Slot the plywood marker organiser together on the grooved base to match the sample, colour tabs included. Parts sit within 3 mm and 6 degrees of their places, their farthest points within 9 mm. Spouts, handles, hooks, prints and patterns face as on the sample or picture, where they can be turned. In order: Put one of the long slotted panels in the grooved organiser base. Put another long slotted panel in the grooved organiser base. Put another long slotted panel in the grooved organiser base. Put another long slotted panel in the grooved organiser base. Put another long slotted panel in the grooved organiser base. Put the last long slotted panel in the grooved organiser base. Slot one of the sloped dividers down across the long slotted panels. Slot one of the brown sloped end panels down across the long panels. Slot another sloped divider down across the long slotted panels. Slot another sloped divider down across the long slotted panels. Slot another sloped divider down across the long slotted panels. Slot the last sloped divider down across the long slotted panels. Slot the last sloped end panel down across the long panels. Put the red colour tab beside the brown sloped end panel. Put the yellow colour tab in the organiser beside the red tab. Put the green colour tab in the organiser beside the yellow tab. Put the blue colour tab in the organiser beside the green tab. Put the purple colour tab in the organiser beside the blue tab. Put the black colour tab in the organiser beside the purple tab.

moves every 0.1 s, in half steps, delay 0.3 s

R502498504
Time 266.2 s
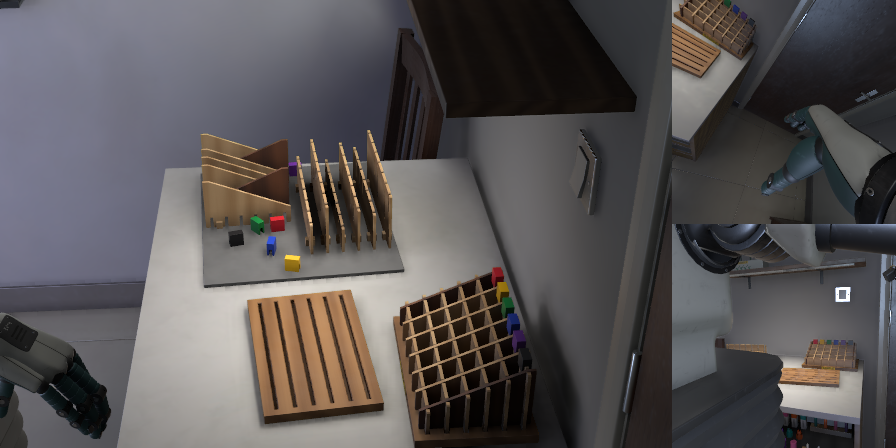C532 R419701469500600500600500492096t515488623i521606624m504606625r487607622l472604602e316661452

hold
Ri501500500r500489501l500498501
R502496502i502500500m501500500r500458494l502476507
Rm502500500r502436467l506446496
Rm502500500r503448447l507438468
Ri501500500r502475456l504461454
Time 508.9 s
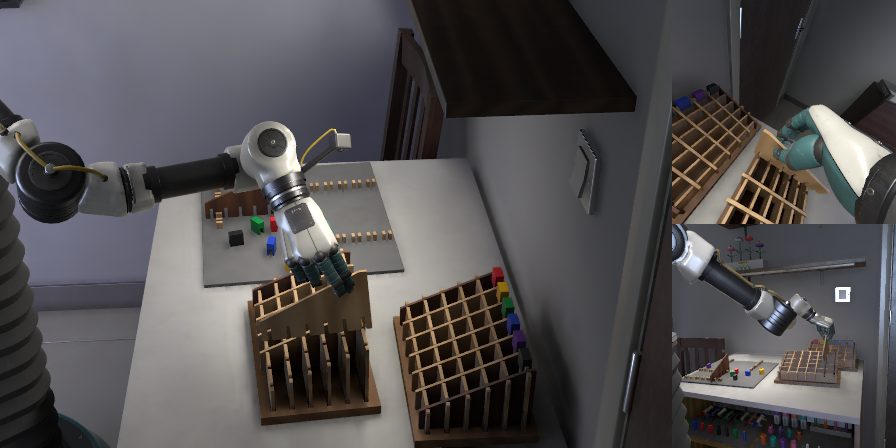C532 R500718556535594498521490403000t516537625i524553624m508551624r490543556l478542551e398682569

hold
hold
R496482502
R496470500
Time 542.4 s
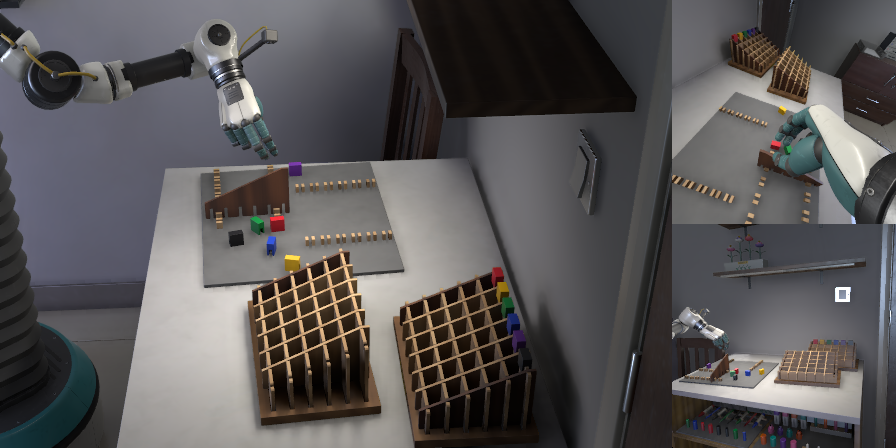C532 R466730683539592500509496400017t515531624i524562625m506562625r490540566l478539560e368694684

hold
hold
hold
hold
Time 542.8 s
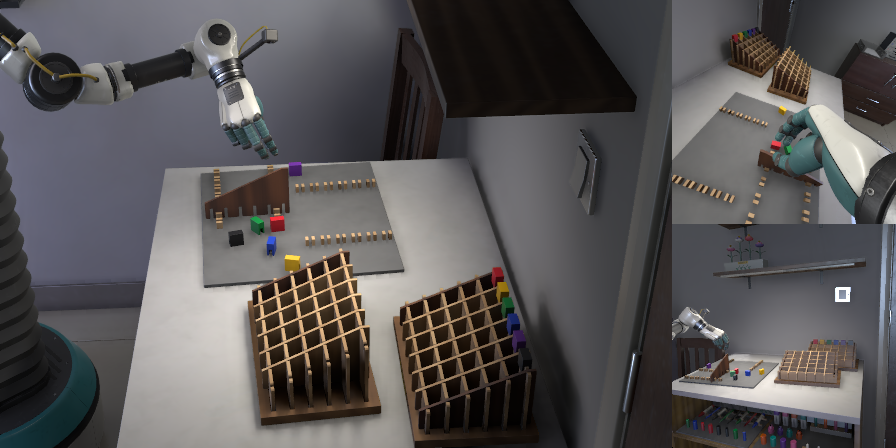C532 R465729684539592500509496400017t515531624i524562625m506562625r490540566l478539560e368694684

R498506502
R496516502500502498500
R496522502
R498520500
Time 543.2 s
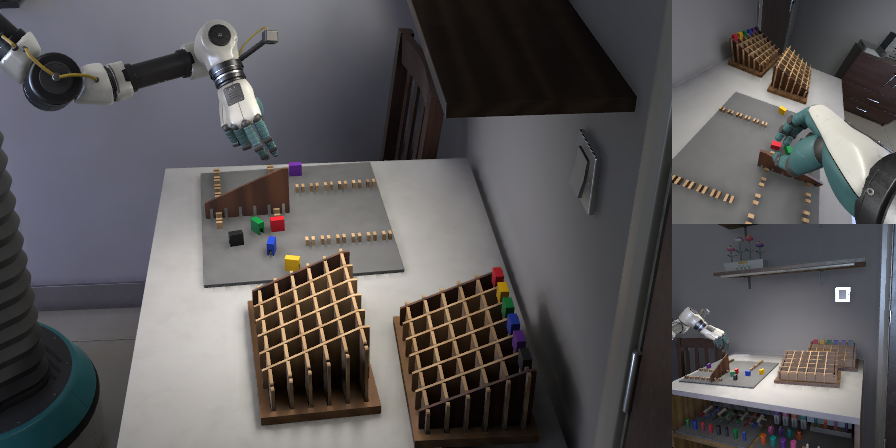C532 R466729683539592500509496400016t515531624i524562625m506562625r490540566l478539560e368694684

R498510500
R498502500
hold
hold
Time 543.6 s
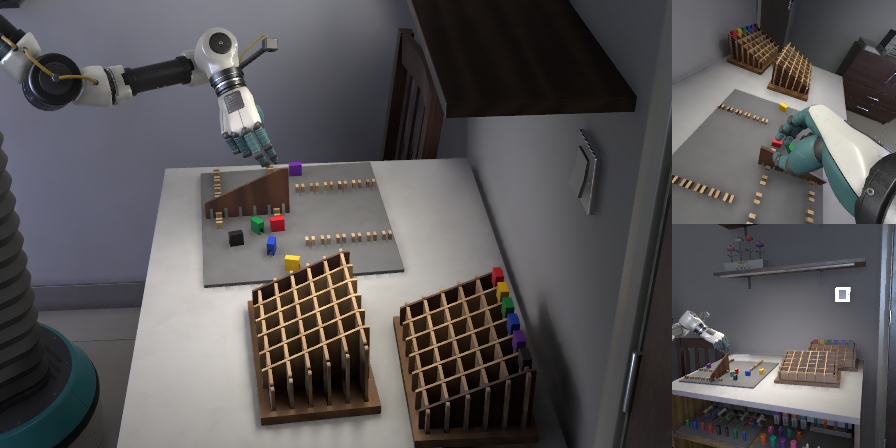C532 R466734684539592499508496400017t515531624i524562625m506562625r490540566l478539560e367695686

hold
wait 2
R494516498
R492536496498498500500
R492542496
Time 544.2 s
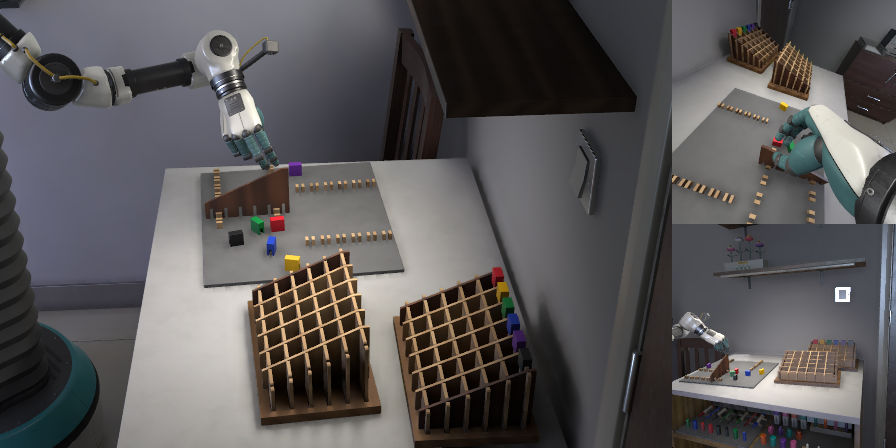C532 R466735684540592499508496400017t515531624i524562625m506562625r490540566l478539560e367695686

R496532498
R496518500
hold
hold
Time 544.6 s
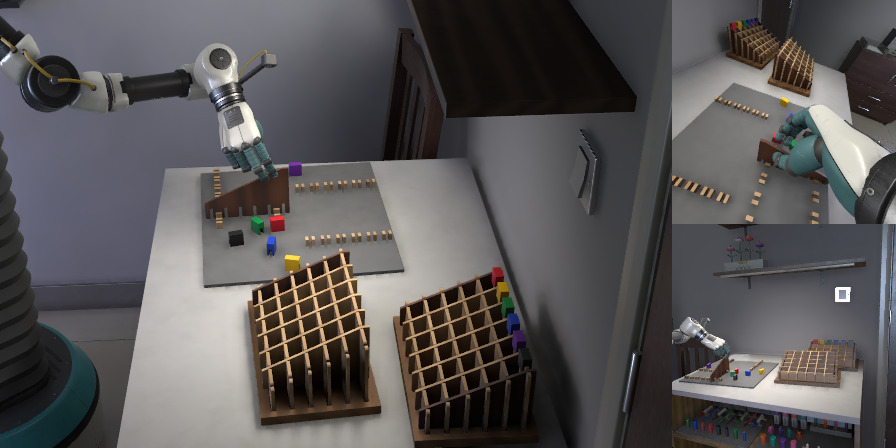C532 R465743683539592499509495401017t515531624i524562625m506562625r490540566l478539560e365697687

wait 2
R498496500t500505500i500495500m500495500
R498498500
Rt500505500i500494500m500495500
R498498502t500505500i500494500m500495500
